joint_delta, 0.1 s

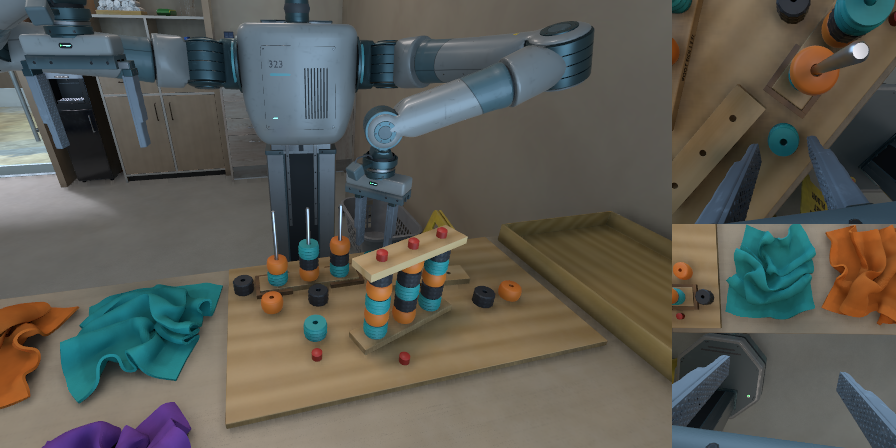R joints 104 68 -77 126 -70 107 -118, 434 -358 312, 0 0 -100, 0 -100 0, 128. L joints 100 36 -116 132 -98 69 -121, 436 149 71, 0 0 -100, -60 -80 0, 56. Torso joints 692. Base. Camera 1102 -14 495, -87 10 -48, 11 99 2

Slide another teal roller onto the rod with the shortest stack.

L490497496496488497504500 B500500500
